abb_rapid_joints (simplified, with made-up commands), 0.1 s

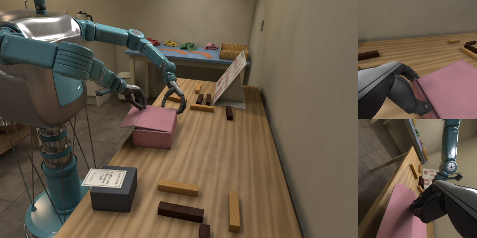R joints 98 19 -119 119 14 -49 61, 439 35 107, 47 1 -88, 31 93 17, 0, tips 11 46 120, 24 47 124, 2 54 126. L joints 83 40 -100 79 106 -30 36, 566 113 83, -27 -62 -73, -96 14 24, 66, tips 15 -8 124, 21 -89 125, 4 -90 126. Torso joints 321. Base. Camera 722 -946 576, -9 88 -46, 99 13 5
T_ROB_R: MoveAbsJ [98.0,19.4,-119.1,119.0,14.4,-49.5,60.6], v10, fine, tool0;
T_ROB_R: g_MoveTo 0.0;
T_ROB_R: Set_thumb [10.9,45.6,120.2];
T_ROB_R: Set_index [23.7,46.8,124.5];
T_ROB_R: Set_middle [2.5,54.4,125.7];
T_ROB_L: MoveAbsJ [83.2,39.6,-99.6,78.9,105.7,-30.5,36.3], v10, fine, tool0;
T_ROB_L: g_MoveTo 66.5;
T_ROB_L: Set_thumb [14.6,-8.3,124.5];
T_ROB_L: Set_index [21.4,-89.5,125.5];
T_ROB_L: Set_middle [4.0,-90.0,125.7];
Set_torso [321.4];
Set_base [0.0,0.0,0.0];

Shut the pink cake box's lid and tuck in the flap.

T_ROB_R: MoveAbsJ [98.0,19.4,-119.1,119.0,14.5,-49.5,60.7], v10, fine, tool0;
T_ROB_R: Set_thumb [11.1,45.2,120.2];
T_ROB_R: Set_index [25.0,50.2,125.7];
T_ROB_R: Set_middle [2.6,54.3,125.7];
T_ROB_L: MoveAbsJ [82.4,39.8,-100.3,79.3,104.3,-28.7,36.2], v100, fine, tool0;
T_ROB_L: g_MoveTo 64.4;
T_ROB_L: Set_thumb [1.5,-9.7,123.1];
T_ROB_L: Set_index [21.5,-89.3,125.7];
T_ROB_L: Set_middle [4.1,-89.2,125.6];
Set_base [-0.1,0.1,0.0];
